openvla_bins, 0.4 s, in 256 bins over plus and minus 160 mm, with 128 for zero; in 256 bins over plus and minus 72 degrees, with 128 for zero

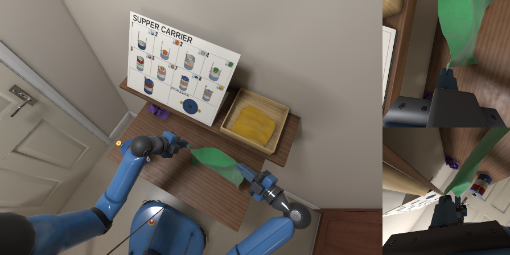R 191 152 705, -59 -52 62, -35 85 38, 2. L -32 69 800, 59 3 80, -37 90 24, 2. Base. Camera 1037, 2 -40 -92

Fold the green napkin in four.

139 126 146 133 133 127 8 130 112 121 147 123 122 8 128 128 128
